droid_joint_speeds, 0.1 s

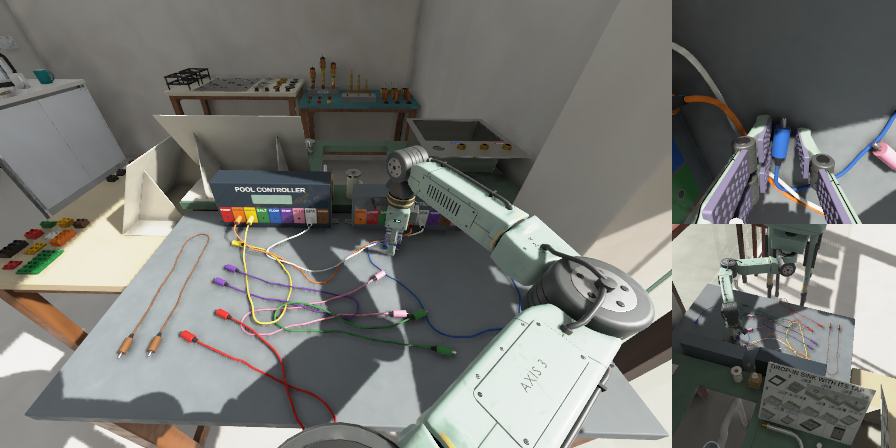R joints 61 96 -86 91 96 -94 135, 758 -141 19, 0 0 -100, -97 25 0, 23. Torso joints 594. Base. Camera 242 2 515, 77 2 -63, 2 -100 0

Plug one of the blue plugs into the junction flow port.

[-0.01, 0.00, -0.01, 0.00, 0.00, 0.00, 0.01, 1.00, 0.001, 0.000, 0.000, 0.00]
